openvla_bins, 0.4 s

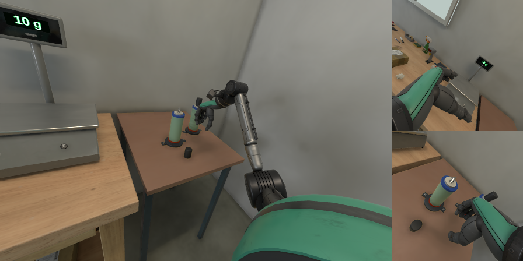R 29 -26 658, -20 86 46, -61 -48 63, 46, tips 15 15 124, 21 75 126, 4 76 125, -13 78 122, -28 79 109. L -326 -76 59, 6 -9 99, 96 29 -4, 96, tips 15 12 123, 21 -106 124, 4 -106 125, -13 -107 122, -28 -104 102. Head -48 17. Camera 400, 20 -87 -45

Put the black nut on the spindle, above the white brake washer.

97 169 96 126 138 134 120 128 128 128 128 129 128 128 129 128 128 128 128 128 128 128 128 128 128 128 128 128 255 128 128 128 128 128 128 128 128 128 128 128 128 128 128 128 128 128
